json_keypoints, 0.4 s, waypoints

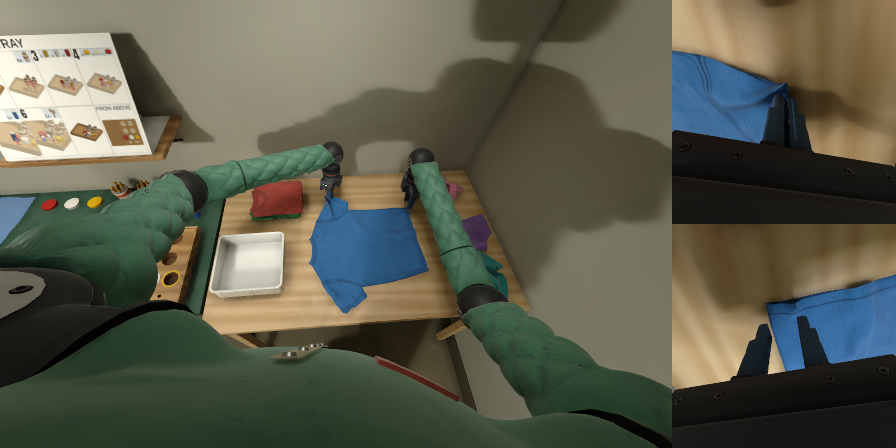R 836 -119 842, -8 -3 -100, -94 -34 8, 30. L 810 204 823, -13 2 -99, 99 -10 -13, 2. Base. Camera 136 19 1678, 53 13 -84, 23 -97 0
{"right": {"points": [845.2, -115.1, 961.8, 859.4, -110.2, 840.1, 812.2, -127.6, 844.4]}, "left": {"points": [825.5, 201.8, 942.4, 821.0, 203.0, 822.0, 798.8, 205.3, 825.0]}, "base": [0.0, 0.0, 0.000]}

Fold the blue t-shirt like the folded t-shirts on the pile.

{"right": {"points": [845.3, -115.1, 961.7, 859.4, -110.2, 840.0, 812.3, -127.5, 844.3]}, "left": {"points": [832.3, 203.9, 920.9, 825.4, 204.9, 800.7, 806.1, 209.6, 803.5]}}
